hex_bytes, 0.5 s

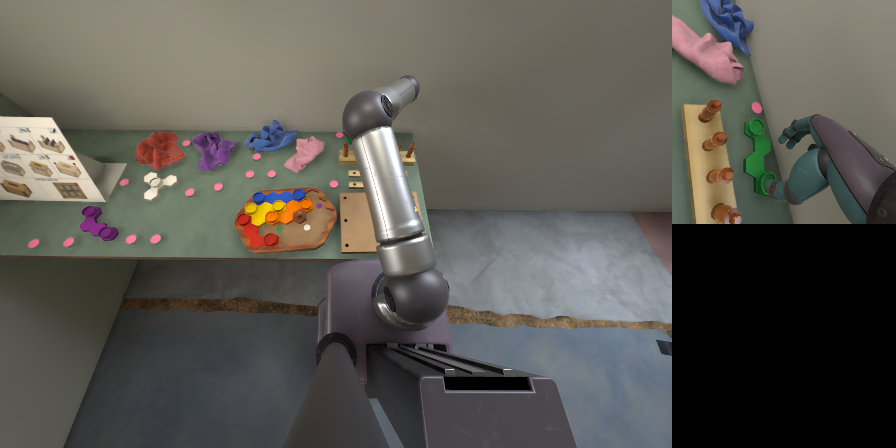R 160 647 766, 14 98 12, -67 1 74, 55, tips 15 12 124, 24 82 126, 6 81 125, -10 41 66, -21 39 60. Base. Camera 801, 0 90 43, 100 0 0

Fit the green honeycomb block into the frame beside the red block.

5E5844C3F8767F2A996EB800800800800800800800800800800800800800800800800800800
